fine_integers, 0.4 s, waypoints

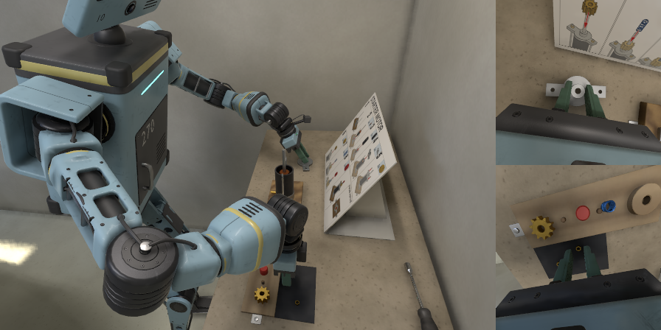R 457 -281 34, 0 0 -100, 13 99 0, 22. L 540 251 25, 50 -8 -86, -15 -99 1, 25. Base. Camera 455 -745 695, -11 81 -57, 99 8 -9
45670,-28136,3394,-1972,-31325,6,2160,54041,25102,2506,29785,-2152,8177,2473,0,0,0

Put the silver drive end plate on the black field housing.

45669,-28135,3398,-1971,-31326,5,2160,53678,24152,7313,29744,-2282,8170,0,-5,19,-1
